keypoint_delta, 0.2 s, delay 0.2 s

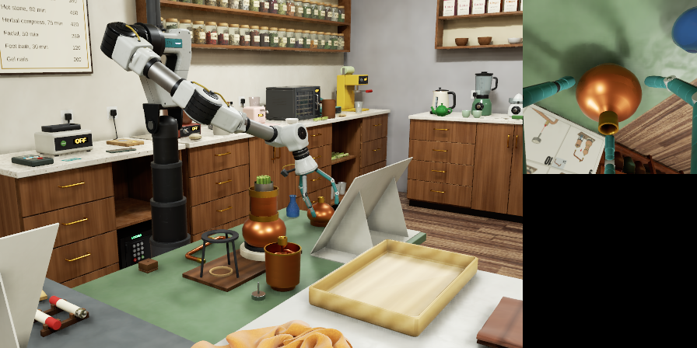R 211 509 1846, 33 95 1, 43 -16 89, 113, tips 0 -63 199, 55 32 199, -54 31 200. Base. Camera 1292, 0 20 98, 100 1 0

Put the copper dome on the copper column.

R500517500500501495503500503t500500500i500500500m500500500 B500500500
